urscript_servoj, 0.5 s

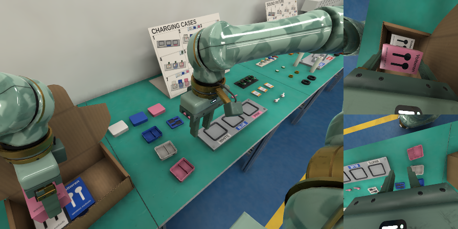R joints 142 70 -122 137 133 -102 94, 373 -287 140, -2 0 -100, 0 100 0, 34. L joints 106 17 -88 105 144 -136 56, 450 72 124, -3 27 -96, 99 12 1, 89. Torso joints 210. Base. Camera 190 -52 467, 57 -44 -69, -61 -79 0
servoj([2.4760, 1.2303, -2.1301, 2.3946, 2.3296, -1.7799, 1.6426]) # right
rq_move(176) # right
servoj([1.8426, 0.2962, -1.5413, 1.8274, 2.5165, -2.3821, 0.9842]) # left
rq_move(49) # left
set_torso([0.210])
set_base([0.000, 0.000, 0.0000])

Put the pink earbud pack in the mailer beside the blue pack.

servoj([1.8245, 0.1741, -1.5477, 1.7041, 2.4757, -2.3605, 0.9663]) # left
rq_move(56) # left
set_base([0.000, 0.000, 0.0001])
